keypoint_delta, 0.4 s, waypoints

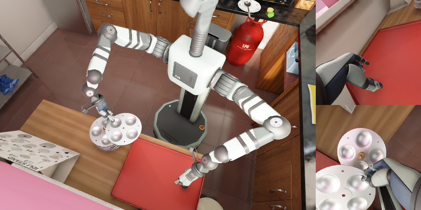R -233 870 402, 70 48 -54, -38 88 29, 0, tips 13 34 104, 21 42 105, 5 43 105, -8 36 47. L 116 964 139, -17 98 11, 72 5 70, 41, tips 13 -3 105, 13 -76 105, 6 -37 62, -8 -34 55. Base. Camera 1049, 0 87 49, 100 0 0

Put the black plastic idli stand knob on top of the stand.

R500501500500499500501499500t504529484i495487494m498485491r500499501 L500493476551501456533508499t500500500i500499501m500500500r500500500 B500500500
